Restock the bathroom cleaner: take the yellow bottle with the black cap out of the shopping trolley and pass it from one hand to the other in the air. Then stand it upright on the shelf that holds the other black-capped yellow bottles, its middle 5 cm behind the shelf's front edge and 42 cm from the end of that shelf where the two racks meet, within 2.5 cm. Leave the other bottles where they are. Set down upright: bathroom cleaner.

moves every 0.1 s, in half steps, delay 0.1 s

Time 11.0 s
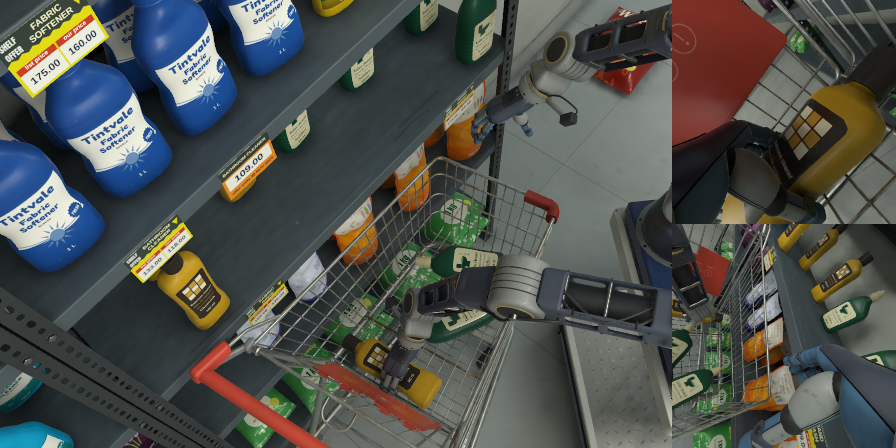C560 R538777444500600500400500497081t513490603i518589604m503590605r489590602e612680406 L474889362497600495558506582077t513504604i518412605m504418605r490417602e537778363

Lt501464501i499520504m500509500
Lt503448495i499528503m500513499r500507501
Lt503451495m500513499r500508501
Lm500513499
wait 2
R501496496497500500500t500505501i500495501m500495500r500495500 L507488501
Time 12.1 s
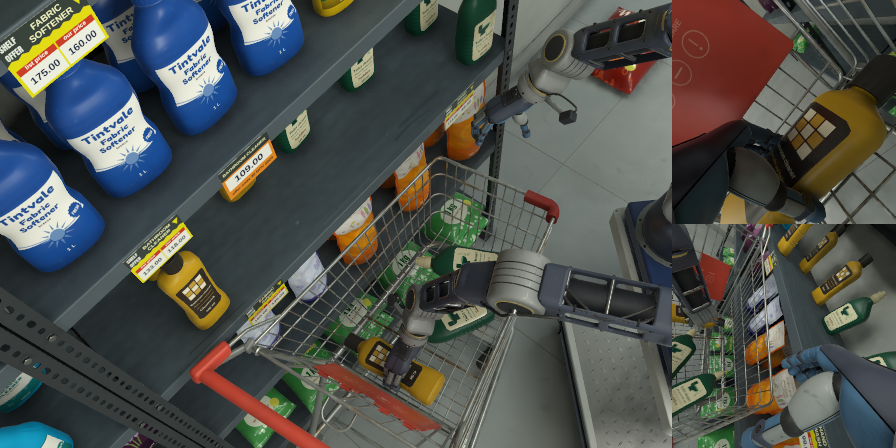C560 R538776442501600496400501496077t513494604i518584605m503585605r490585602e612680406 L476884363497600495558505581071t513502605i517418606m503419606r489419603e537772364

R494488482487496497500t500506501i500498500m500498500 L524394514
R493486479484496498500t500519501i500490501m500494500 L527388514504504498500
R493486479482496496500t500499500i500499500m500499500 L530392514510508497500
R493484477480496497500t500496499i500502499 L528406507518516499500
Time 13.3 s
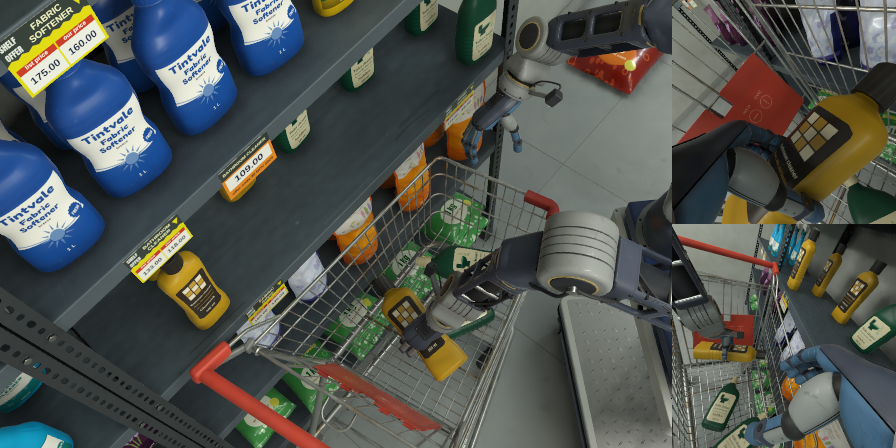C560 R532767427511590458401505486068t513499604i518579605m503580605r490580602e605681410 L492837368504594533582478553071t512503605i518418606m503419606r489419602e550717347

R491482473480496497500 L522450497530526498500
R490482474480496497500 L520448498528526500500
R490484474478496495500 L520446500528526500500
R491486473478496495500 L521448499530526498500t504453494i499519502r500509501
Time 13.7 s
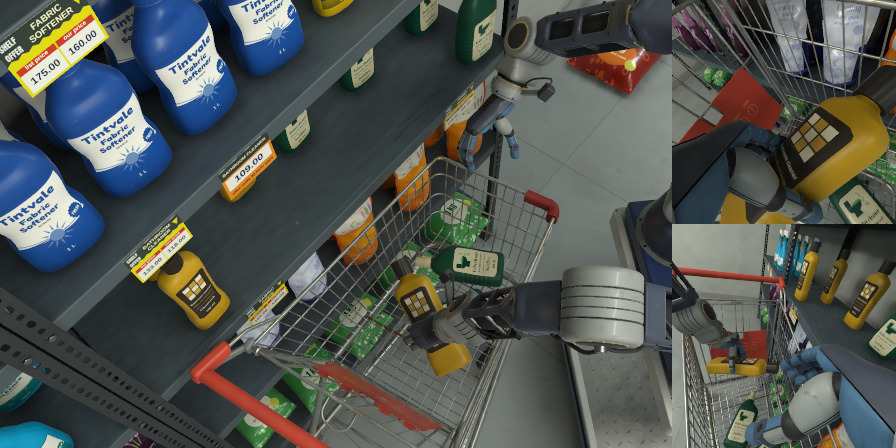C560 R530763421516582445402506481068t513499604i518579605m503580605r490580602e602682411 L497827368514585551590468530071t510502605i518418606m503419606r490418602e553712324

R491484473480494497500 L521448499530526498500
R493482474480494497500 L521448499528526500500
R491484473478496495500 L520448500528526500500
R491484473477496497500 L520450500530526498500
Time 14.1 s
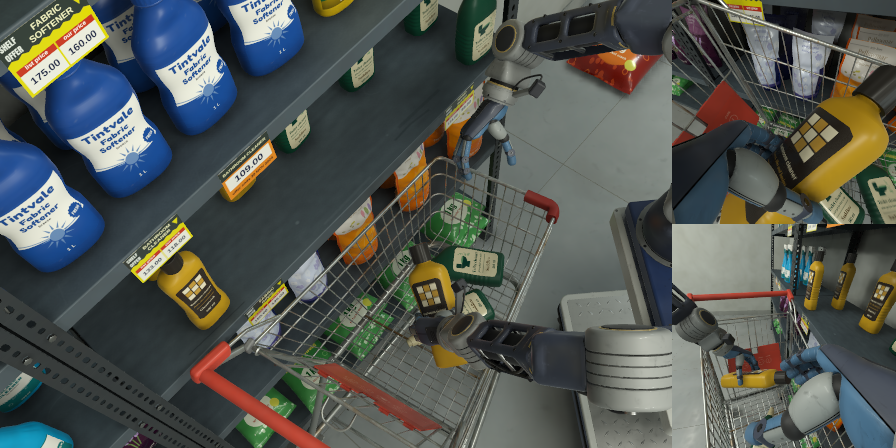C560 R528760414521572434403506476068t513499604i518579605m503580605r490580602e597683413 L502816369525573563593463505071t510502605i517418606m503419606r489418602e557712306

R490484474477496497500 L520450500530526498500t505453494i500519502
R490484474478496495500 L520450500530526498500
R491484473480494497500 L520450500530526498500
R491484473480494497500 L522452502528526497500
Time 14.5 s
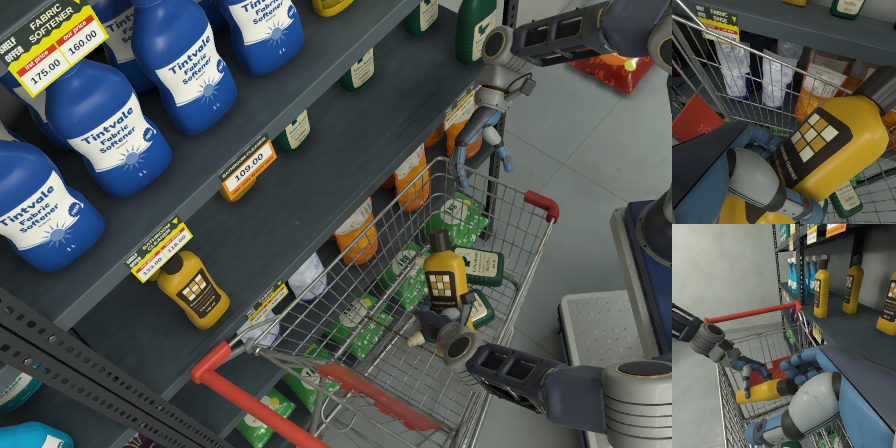C560 R525756408525559423404505472068t513499604i518579605m503580605r490580602e593685415 L506805369539558571591464479071t511502605i517418606m503419606r489418602e561715295

R491484473480496497500 L522450502527526498500
R491484473478496495500 L522450502528526500500t506453494i500518502
R493486474478496495500e477510500 L522450502530526498500
R493486477481496495500 L520452503530526498500
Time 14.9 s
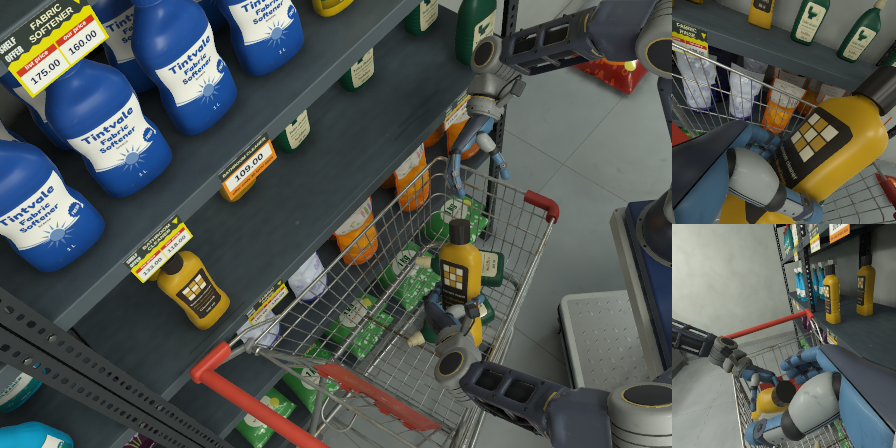C560 R523752402530546416405503468068t513499604i518579605m503580605r490580602e589686416 L511795370554543572584470455071t511502605i517418606m503419606r489418602e562719288

R493486477482496496500 L522450505530526498500
R495486478482496496500 L520450503528526497500
R493488479484496498500 L520450503527526498500
R492490481484496498500 L522452505528526500500
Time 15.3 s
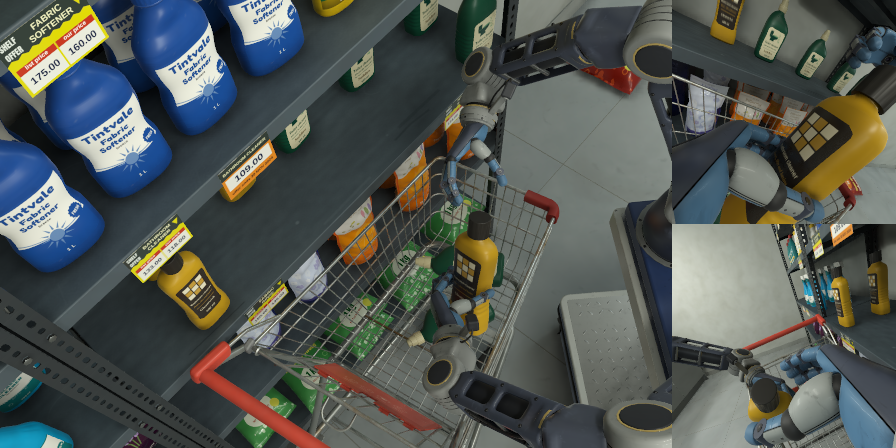C560 R521749397534533412406501465068t513499604i518579605m503580605r490580602e586688416 L516784370568527568573481434071t512502605i517418606m503419606r489419602e560724284

R495490481487498497500 L522452505530524498500
R496490482487498497500 L520454503525524497500
R497490485488498499500 L519456505522522497500
R497492488488498499500 L516462505521518499500
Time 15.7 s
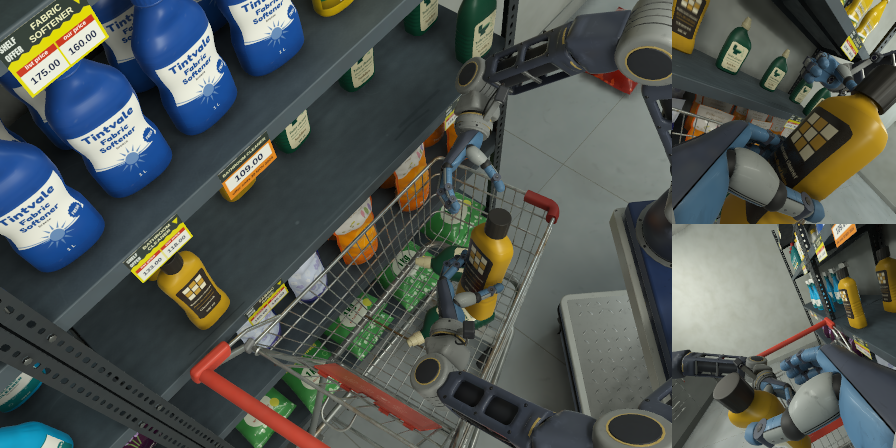C560 R520747393536523410407499463068t513499604i518579605m503580605r490580602e583689416 L520774371580514558559495419071t512502605i517418606m503419606r489419602e557730283

R497492488491498498500 L515466504518516499500
R499494489493498499500 L513472503516514500500
R499494492493498499500 L512476501514512498500
R499494494494498498500 L510480503511510499500
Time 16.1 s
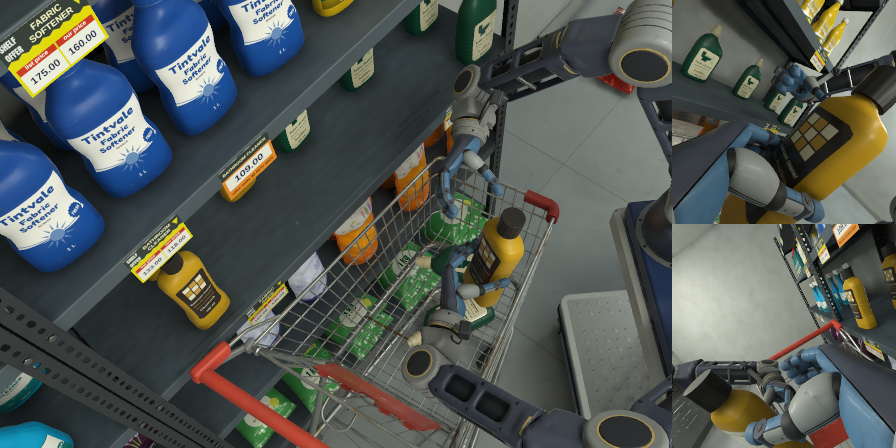C560 R519746390538517409408498461068t513499604i518579605m503580605r490580602e581690416 L523767371587506549549506413071t512502605i517418606m503419606r489419602e555734283

R499494494496498499500 L508484503508508499500
R501496496497500500500 L504490501
Li500517502m500514500
L503496500
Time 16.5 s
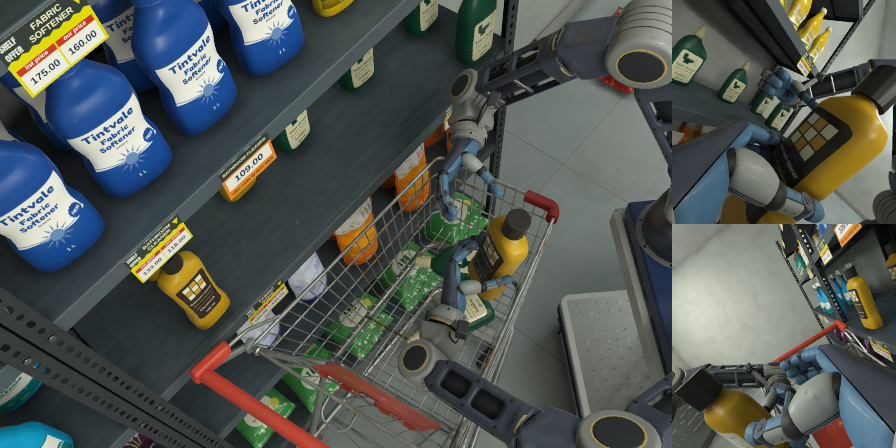C560 R518745389539513409408497460068t513499604i518579605m503580605r490580602e580691417 L525765371590502544544511411071t512502605i517418606m503419606r489419602e553736284

hold
hold
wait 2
R504496501
hold
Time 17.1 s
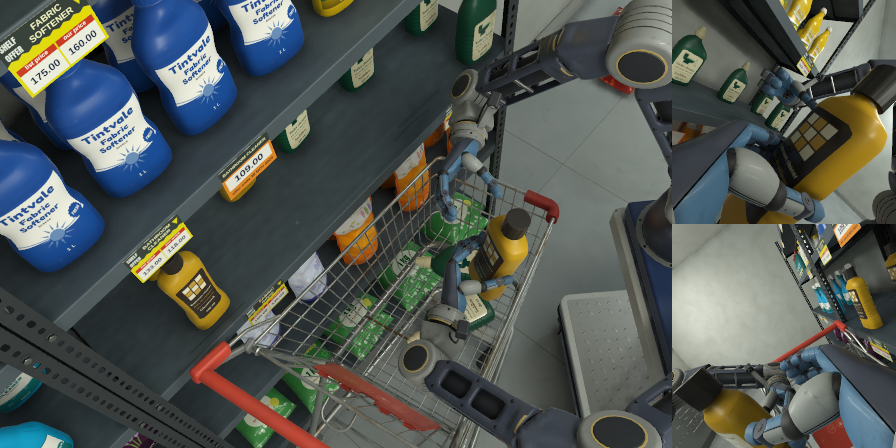C560 R518745389539513409408497460068t513499604i518579605m503580605r490580602e580690417 L525765371590502544544511411071t512502605i517418606m502419606r489419602e554736284

R503498500
hold
hold
R515502491496502505500
R526504480494506508500
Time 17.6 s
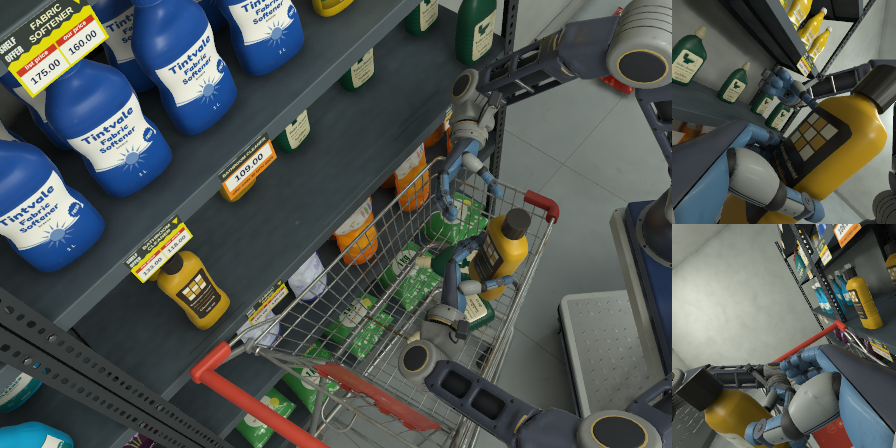C560 R519745389539513409408497461068t513499604i518579605m503580605r490580602e581690416 L525765371590502544544511411071t512502605i517418606m502419606r489419602e554736284

R536506470491508511500
R540508463490508513500
R536508457493506509500 Lt503453494i500516502
R529506457498504506500
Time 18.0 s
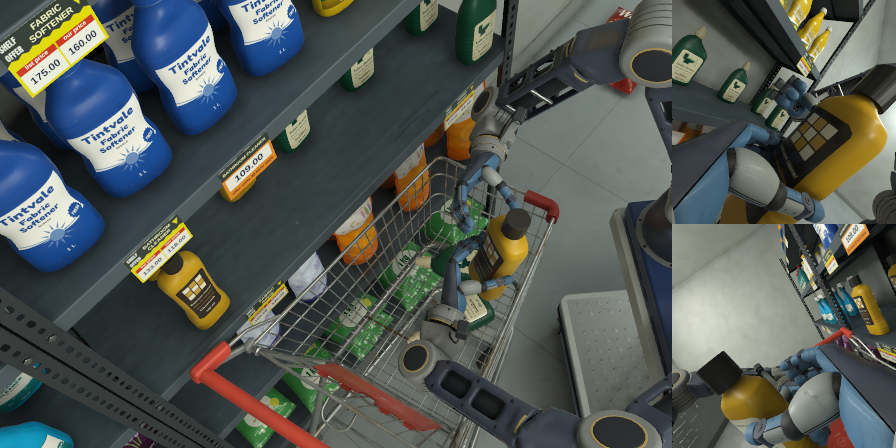C560 R526747382532510406407487466068t513499604i518579605m503580605r490580602e584688415 L525765371590502544544511411071t512502605i517418606m502419606r489419602e554736284

R520504462
R513502467
R510500475
R508500483
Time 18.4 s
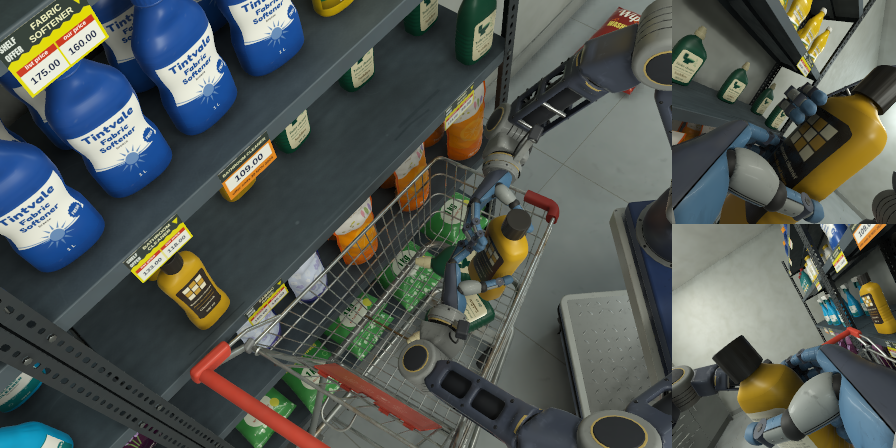C560 R529748374531510406407485467068t513499604i518579605m503580605r490580602e587687412 L525765371590502544544511411071t512502605i517418606m502419606r489419602e553736284

R506498492
hold
R503498500
hold
Rt500507500i500493500m500494500r500494500
Rt500513500i500487500m500488500r500488500
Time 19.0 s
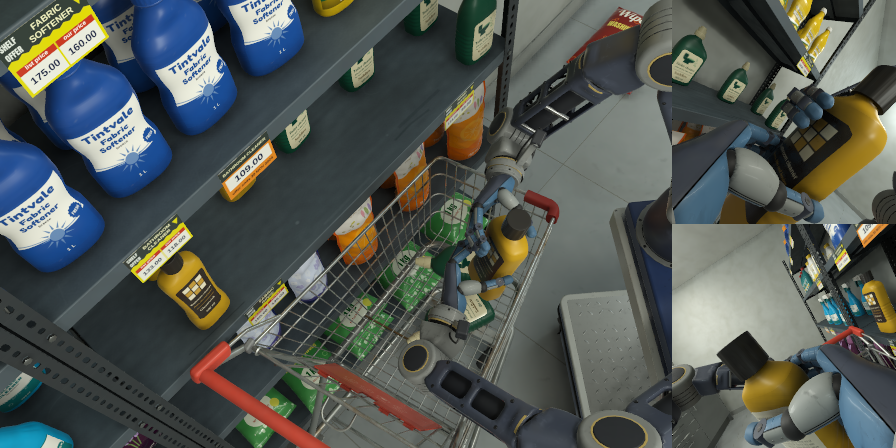C560 R530748372531510406407485467068t513499604i518579605m503580605r490580602e587686411 L525765371590502544544511411071t512502605i517418606m502419606r489419602e554736284

Rt500513500i500487500m500488500r500488500
Rt500512500i500488500m500488500r500488500
Rt500505500i500497500m500499500r500494500
Rt501518497i500491499m500497499r500496500 Li500515502r501509501
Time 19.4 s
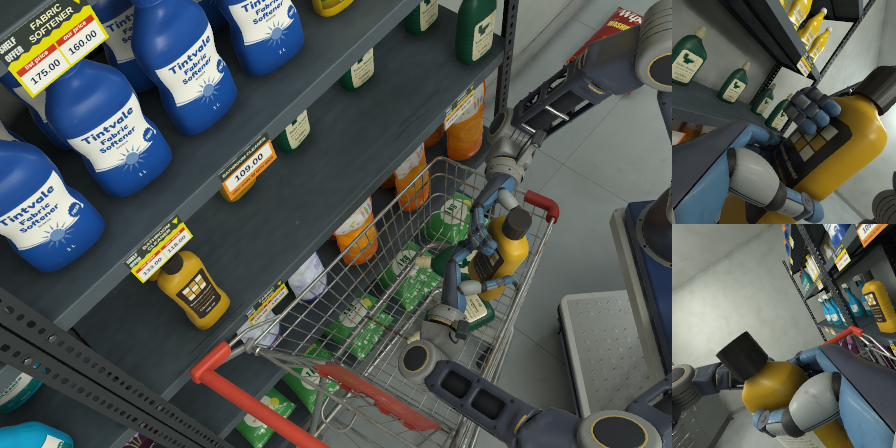C560 R530748372531510406407485467042t513512604i518566605m503567605r490567602e587686411 L525765371590502544544511411071t512502605i517418606m502419606r489419602e554736284

Rt503534490i499482496m500493498r500495499
Rt504542483i499476493m500488497r500493499
Rt504540484
Rt504542481i500472491m500485496
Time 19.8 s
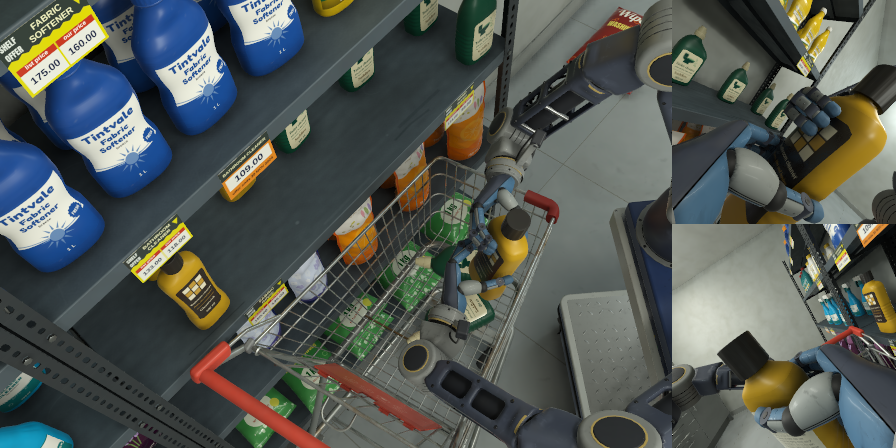C560 R530748372531510406407485467038t513515604i517566605m503566605r489566602e587686411 L525765371590502544544511411071t512502605i517418606m502419606r489419603e554736284

Rt504541482
Rt503538485i500474493m501486497
Rt503534488i500478495m501488498r501494499
Rt502528492i500482496m501491498r501495499 L503498500t503464499i500511502m501511500r500507501
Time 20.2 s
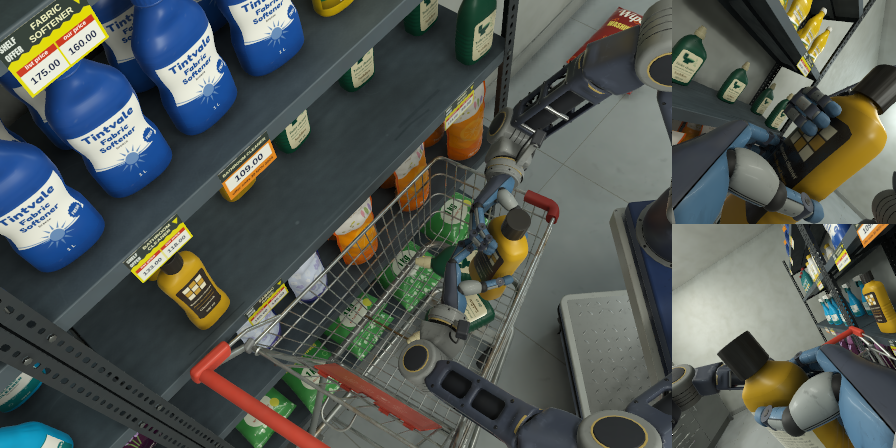C560 R530748372531510406407485467038t513515605i518565605m503566605r489566602e587686411 L525765371590502544544511411071t512502605i517418606m502419606r489419603e554736284

Rt501521495i499486498m500493499r501496499 Lt501488501i500503501m500504500r500502500
Rt500517496i499488498m500494498r500497499 Lt500501500i500499500m500499500r500499500
Rt500515497i499490499m500495499 L502498501t500503500i500499500m500497500r500497500
Ri500489498 Lt500503499m500496500r500496500
Rt502524494i500486497m500494498 Lt501501500i500499500
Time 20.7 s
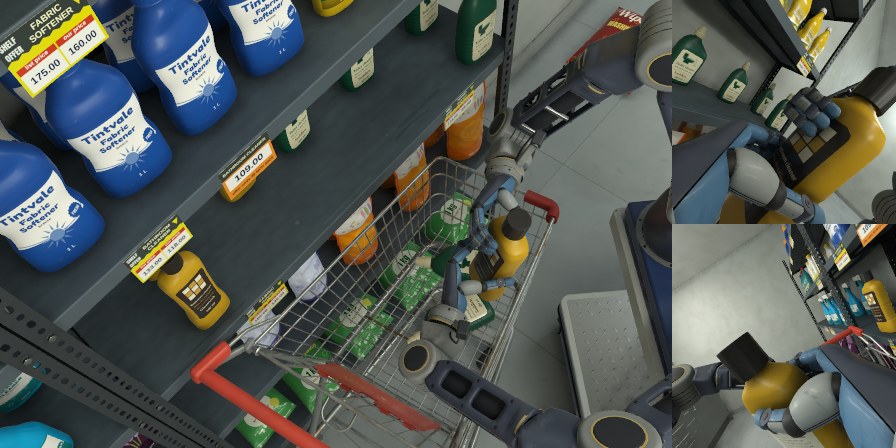C560 R530748372531510406407486467040t512513604i517565605m503565605r489566602e587687411 L525765371590502544544511411077t511506604i516417606m502417606r488416603e554736284

Rt504535489i500480495m500490498r501496500
Rt505540485i500477494m500489497r501495499
Rt505542483i500476493m501488497
Rt505540484m501489497r500494499
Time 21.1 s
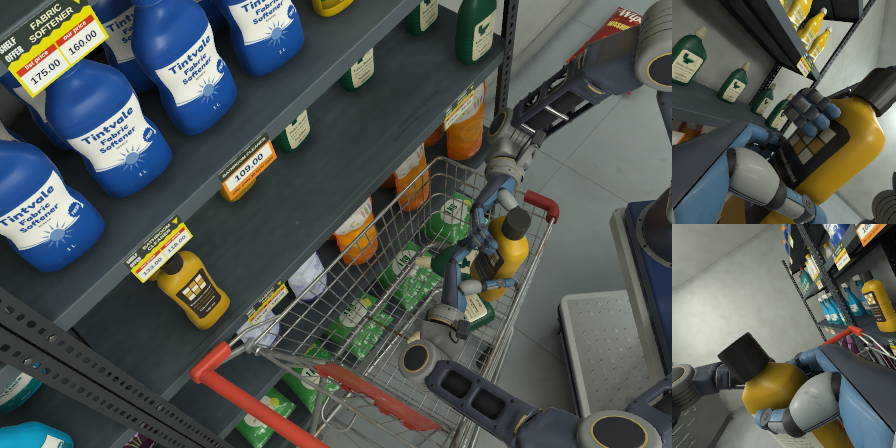C560 R530748372531510406407486467038t512514604i517564605m503565605r490565602e587687411 L525765371590502544544511411079t512507604i516416606m502415606r488414603e554736284

Rt505538486i500478494r500495499
Rt504533489i500480495m500491498r500496500
Rt503529492i500483496m500492498
Rt503524494i500486497m501494499r500497500
Rt503521495i500488498m501495499
Rt502519496i501489498
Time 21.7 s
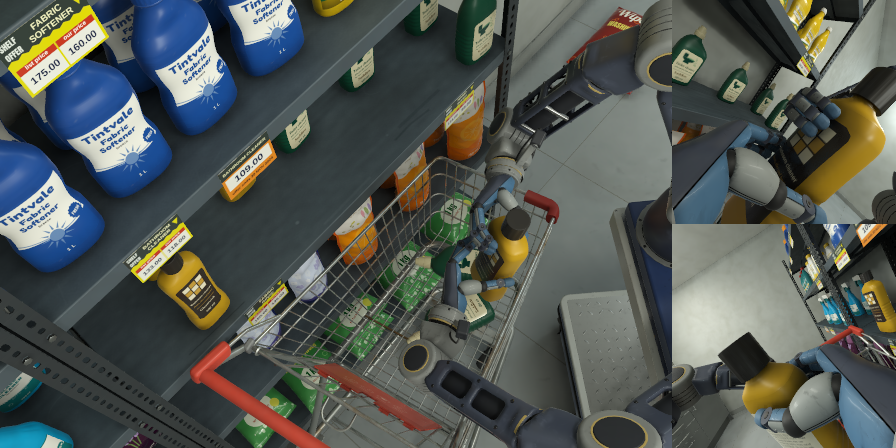C560 R530748372531510406407486467039t512513604i517564605m503565605r489565602e587687411 L525765371590502544544511411079t512507604i516416606m502415606r488414603e554736284

Rm500496499
Rt503525494i500486497m500494498
Rt504531491i500483496m500492498r501496499 Lt500499500
Rt504535488i500480495m501491498r501495499
Rt505538486i500478494m501490497
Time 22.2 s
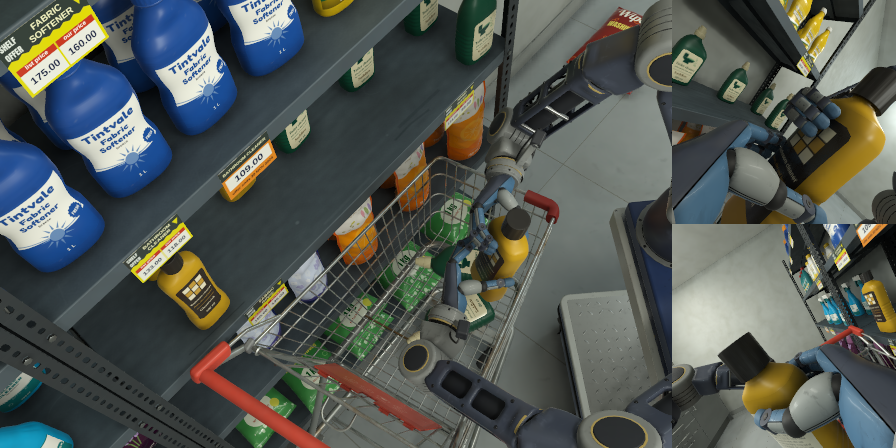C560 R530748372531510406407486467039t512513604i517564605m503565605r489565602e587687411 L525765371590502544544511411079t512507604i516416606m502415606r488414603e554736284

Lt499499500
Rt504536487i500479494
Rt504534489i500480495m500491498
Rt503531491i500482496m500492499r500496499
Rt503528493i500484497m500493499 Lt500499500
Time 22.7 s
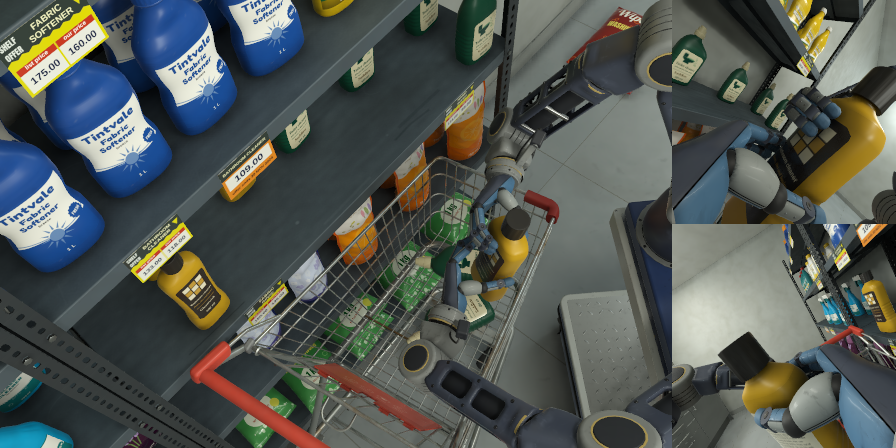C560 R530748372531510406407486467038t512514604i517564605m503565605r490565602e587687411 L525765371590502544544511411078t511506604i516416606m502415606r488414603e554736284

Rt503525494i500486497m501494499r500497500 Lt500498500
Rt503522495i500487498m501495499r500498500
Rt502520496i500488498 Lt500498501
Rt503522496 Lt500498501
Rt503527493i500485497m500493498r500497499 Lt500497501
Rt504531491i500482496m500492498r500496499
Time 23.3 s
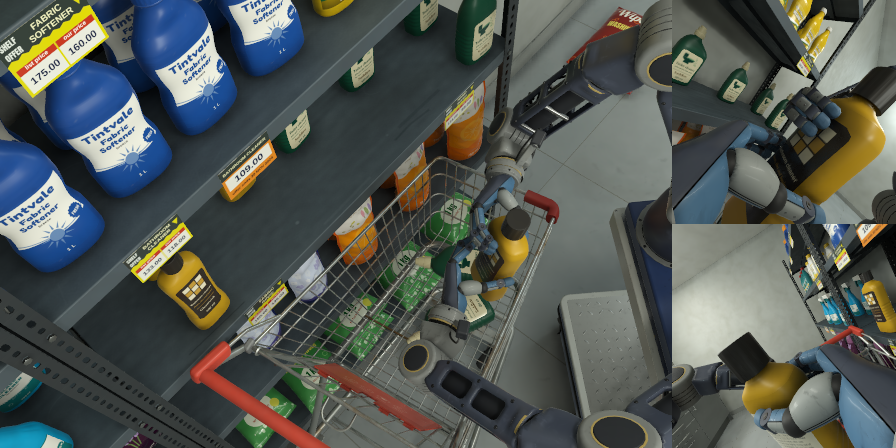C560 R530748372531510406407486467039t512513605i517564605m503565605r489565602e587687411 L525765371590502544544511411078t511506604i516416606m502415606r488414603e554736284

Rt504533490i500481496
Rt504534489i500480495m500491498 Lt501498500
hold
Rt504533489
Rt503531490i500481495m501492498
Rt503529491i500483496
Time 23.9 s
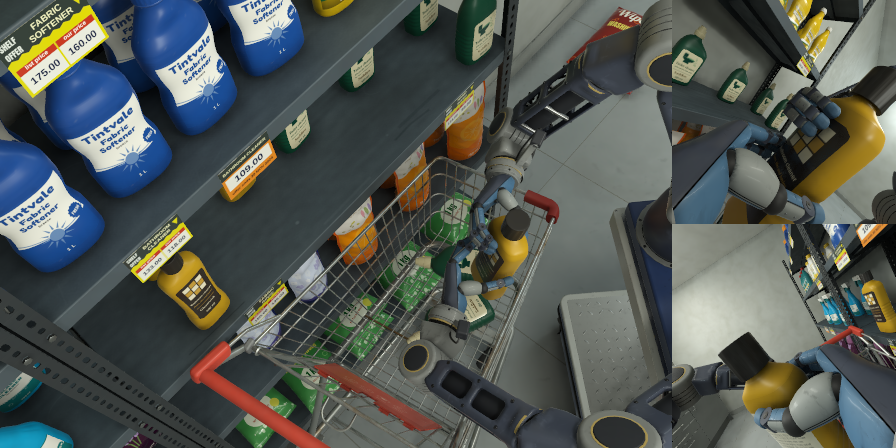C560 R530748372531510406407485468038t512514604i517564605m503565605r489565602e587687411 L525765371590502544544511411076t512504604i516416606m502415606r488414603e554736284

Rt503527492i500484496m501493498
Rt503526493r501497500 Lt501498500
Ri500485497m500494499
hold
Rt503527493
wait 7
L498498499
L486498492
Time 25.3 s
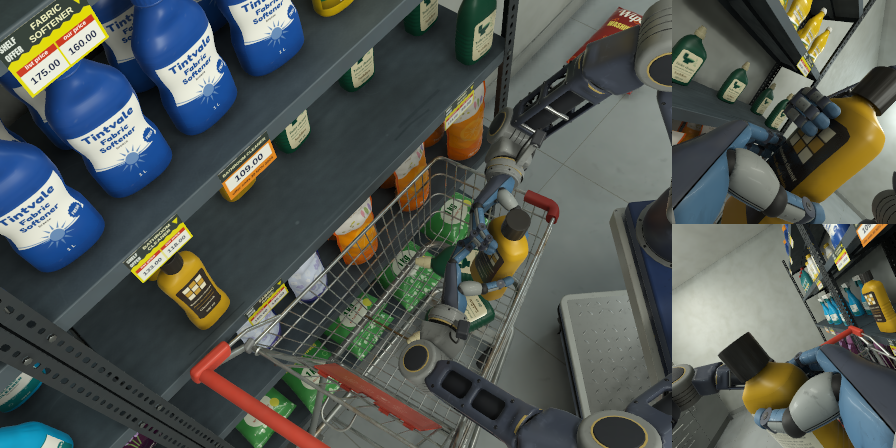C560 R530748372531510406407485468039t512513604i517564605m503565605r490565602e587687411 L525765371590502544544511411076t512504604i516416606m502415606r488414603e554736284

L472496483
L461490472
L455482460t500501500m500498500r501497500
L460474451t500505500i501497499m501497500
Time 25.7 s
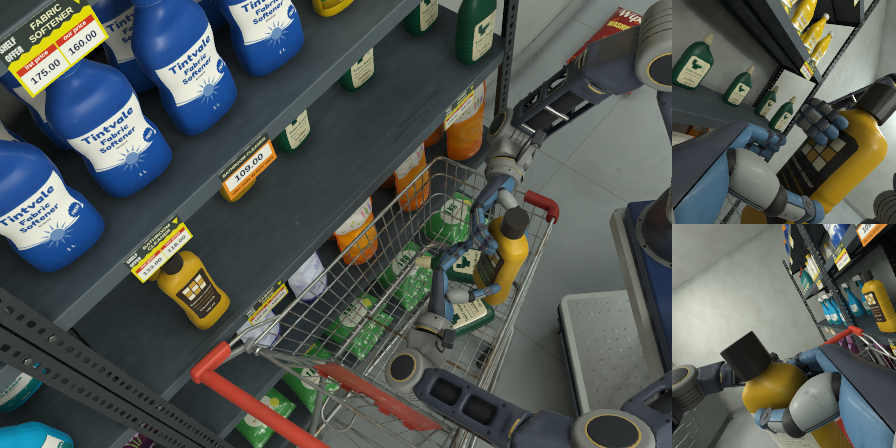C560 R530748372531510406407486467039t512513604i517564605m503565606r490565602e587687411 L518763367590502544544511411075t513503604i516416606m502414606r488414603e552737285

R500496500 L468466444t500507499i501496498m501497499r501497500
R490496503499504502500 L477464446m501498499
R476494504497508500500 L483466451i501495498
R461492507498514499500 L488470457
